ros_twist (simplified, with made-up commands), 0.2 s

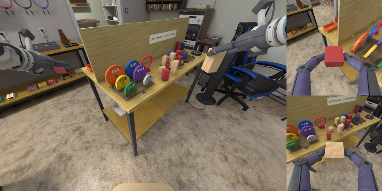R 507 -279 294, 81 18 -56, 21 -98 0, 37, tips 0 -27 146, 0 27 146. L 512 342 235, 83 9 -55, 11 -99 0, 37, tips 0 27 146, 0 -27 146. Base. Head 0 41. Camera 121 0 423, 75 0 -66, 0 -100 0

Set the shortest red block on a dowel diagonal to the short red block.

right_twist: {linear: {x: -0.001, y: -0.004, z: -0.001}, angular: {x: 0.00, y: 0.00, z: 0.00}}
right_gripper: {position: 0.023}
right_thumb: {thumb_x: 0.000, thumb_y: 0.000, thumb_z: 0.000}
right_index: {index_x: 0.000, index_y: 0.000, index_z: 0.000}
left_twist: {linear: {x: -0.001, y: -0.004, z: 0.002}, angular: {x: 0.00, y: 0.00, z: 0.00}}
left_gripper: {position: 0.023}
left_thumb: {thumb_x: 0.000, thumb_y: 0.000, thumb_z: 0.000}
left_index: {index_x: 0.000, index_y: 0.000, index_z: 0.000}
cmd_vel: {linear: {x: 0.020, y: -0.186}, angular: {z: 0.20}}
head: {pan: 0.00, tilt: 0.00}
